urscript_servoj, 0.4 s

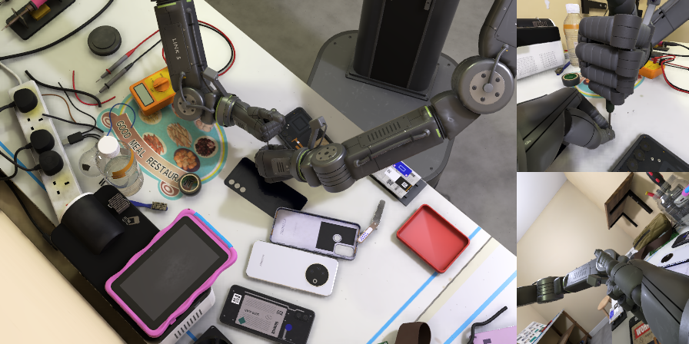R joints 46 50 -86 76 6 68 134, 422 -127 130, -57 82 10, 82 56 13, 0, tips 58 78 67, 20 36 49, 5 35 43, -11 34 38, -24 31 41. L joints 54 0 -82 49 110 -45 -21, 463 -168 11, -54 -35 -77, -55 84 0, 0, tips 14 -32 105, 14 -42 105, 5 -37 57, -9 -34 51, -18 -34 46. Torso joints 717. Base. Camera 1045 67 1380, -36 -16 -92, -34 94 -3
servoj([0.8032, 0.8640, -1.4962, 1.3245, 0.1011, 1.1867, 2.3400]) # right
rq_move(255) # right
set_thumb([0.058, 0.078, 0.067]) # right
set_index([0.020, 0.036, 0.049]) # right
set_middle([0.005, 0.035, 0.043]) # right
set_ring([-0.011, 0.034, 0.038]) # right
set_little([-0.024, 0.031, 0.041]) # right
servoj([0.9479, -0.0055, -1.4292, 0.8537, 1.9237, -0.7826, -0.3685]) # left
rq_move(255) # left
set_thumb([0.014, -0.032, 0.105]) # left
set_index([0.014, -0.042, 0.105]) # left
set_middle([0.005, -0.037, 0.057]) # left
set_ring([-0.009, -0.034, 0.051]) # left
set_little([-0.018, -0.034, 0.046]) # left
set_torso([0.717])
set_base([0.000, 0.000, 0.0000])

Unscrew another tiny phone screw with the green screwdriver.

servoj([0.8163, 0.8960, -1.4918, 1.3779, 0.1033, 1.1637, 2.3552]) # right
set_thumb([0.054, 0.081, 0.067]) # right
set_index([0.020, 0.038, 0.046]) # right
set_middle([0.004, 0.038, 0.044]) # right
set_ring([-0.011, 0.036, 0.038]) # right
set_little([-0.024, 0.032, 0.039]) # right
servoj([0.9463, -0.0058, -1.4285, 0.8528, 1.9239, -0.7816, -0.3713]) # left
set_thumb([0.014, -0.037, 0.103]) # left
set_index([0.015, -0.038, 0.104]) # left
set_ring([-0.009, -0.035, 0.051]) # left
set_little([-0.017, -0.034, 0.046]) # left
set_base([0.000, 0.000, -0.0001])
